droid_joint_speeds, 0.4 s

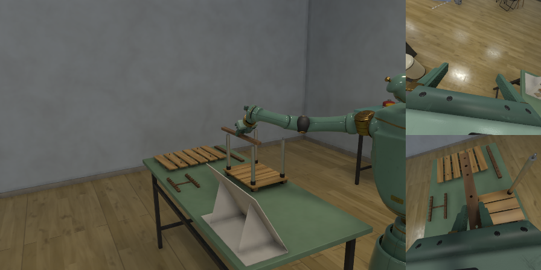R joints 80 62 -42 66 64 -124 -65, 532 -708 300, 2 -72 -69, -100 -2 -1, 25. L joints 71 78 -36 124 -153 96 21, 549 411 360, 77 16 -62, 20 -98 -1, 110. Torso joints 239. Base. Camera 1471 889 828, -39 -88 -28, -91 42 -4

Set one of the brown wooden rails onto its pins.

[-0.06, 0.01, -0.01, 0.01, -0.02, 0.07, 0.01, 0.87, 0.00, 0.00, 0.00, 0.00, 0.00, 0.00, 0.00, 0.00, 0.000, 0.000, 0.000, 0.000]
